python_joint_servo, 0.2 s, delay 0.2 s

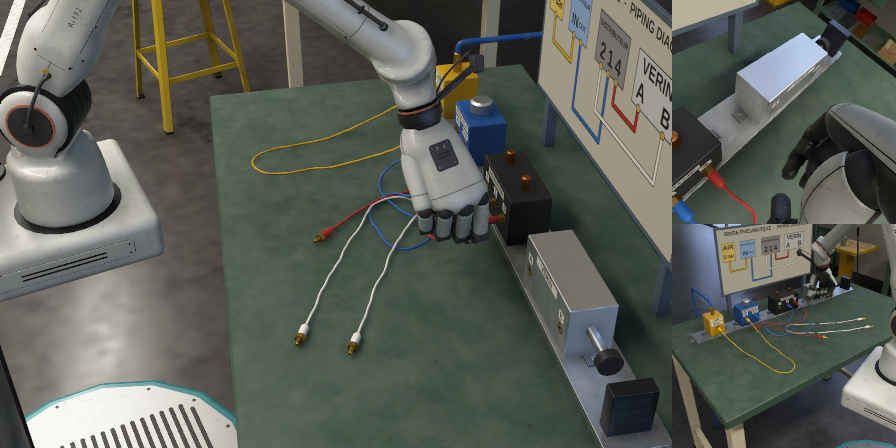R joints 30 26 101 -33 44 69, 596 -325 932, 18 29 -94, -1 -95 -30, 8, tips 24 45 155, 25 88 156, 9 62 105, -14 57 94, -30 55 84. Torso joints 538. Base. Camera -41 -1322 1778, 32 75 -58, 91 -42 -4
arm.servo_j([0.523, 0.457, 1.756, -0.578, 0.772, 1.206])
arm.gripper.move(0.008)
arm.move_thumb(0.024, 0.045, 0.155)
arm.move_index(0.025, 0.088, 0.156)
arm.move_middle(0.009, 0.062, 0.105)
arm.move_ring(-0.014, 0.057, 0.094)
arm.move_little(-0.030, 0.055, 0.084)
torso.move(0.538)
base.move(0.000, 0.000, 0.000)

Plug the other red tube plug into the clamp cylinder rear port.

arm.servo_j([0.600, 0.437, 1.775, -0.183, 0.715, 0.409])
arm.move_middle(0.008, 0.062, 0.105)
